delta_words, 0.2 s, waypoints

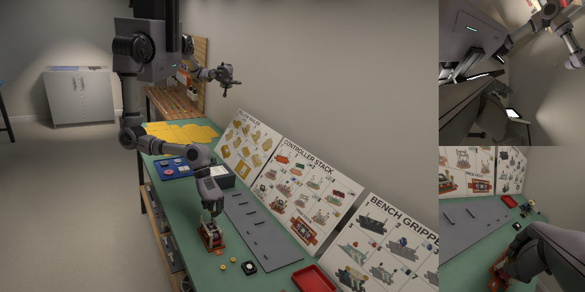R 22 637 749, -1 100 0, 64 1 -77, 11, tips 16 34 124, 22 60 125, 5 60 124, -12 43 56, -28 40 51. L 70 249 1257, 50 -18 -85, 83 39 40, 96, tips 15 12 123, 26 -105 124, 5 -106 125, -16 -106 122, -40 -102 103. Base. Camera 727, 3 44 90, 100 -7 0

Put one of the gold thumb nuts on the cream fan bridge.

R near 1 tipaway 1 ccw 27 tipright 1 close 1t500501500i500500500m500500500r500500500l500500500 L right 0 tipaway 0t500500500i500500500m500500500 B500500500
